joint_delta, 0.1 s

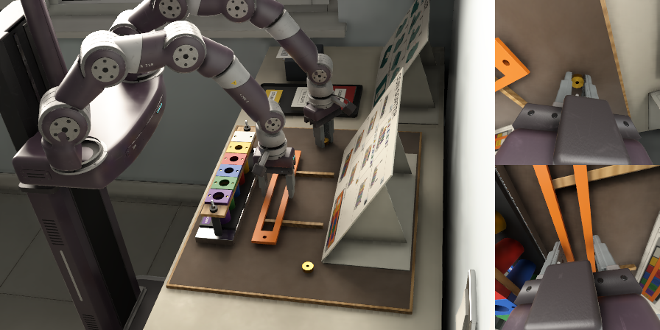R joints -26 46 36 69 0 30 -64, 455 8 37, -1 0 -100, 100 1 -1, 57. L joints 7 56 26 62 0 35 136, 536 249 26, 0 0 -100, 60 80 0, 23. Torso joints 755. Base. Camera 804 -1191 1071, -26 75 -60, 96 24 -12

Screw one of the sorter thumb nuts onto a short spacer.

R500480499513500509501492 L500499500501500500500490 B500500500
